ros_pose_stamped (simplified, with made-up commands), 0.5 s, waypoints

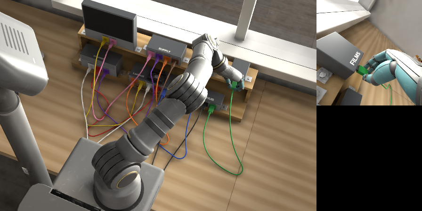R 578 -191 919, 10 -8 -99, -9 -99 8, 8, tips 9 31 104, 20 54 105, 5 51 105. Base. Camera -395 -268 2160, 53 19 -83, 39 -92 4
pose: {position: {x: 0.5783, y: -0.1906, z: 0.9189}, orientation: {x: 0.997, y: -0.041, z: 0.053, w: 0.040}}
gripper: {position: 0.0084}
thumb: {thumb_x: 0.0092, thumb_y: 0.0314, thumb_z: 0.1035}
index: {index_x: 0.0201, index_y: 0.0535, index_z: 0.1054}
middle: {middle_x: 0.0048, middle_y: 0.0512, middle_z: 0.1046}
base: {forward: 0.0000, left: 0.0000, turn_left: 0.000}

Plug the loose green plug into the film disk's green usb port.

pose: {position: {x: 0.5880, y: -0.1855, z: 0.9203}, orientation: {x: 0.997, y: -0.039, z: 0.056, w: 0.039}}
gripper: {position: 0.0000}
thumb: {thumb_x: 0.0152, thumb_y: 0.0504, thumb_z: 0.0959}
index: {index_x: 0.0182, index_y: 0.0414, index_z: 0.1013}
middle: {middle_x: 0.0051, middle_y: 0.0423, middle_z: 0.1003}
base: {forward: 0.0001, left: 0.0000, turn_left: 0.000}
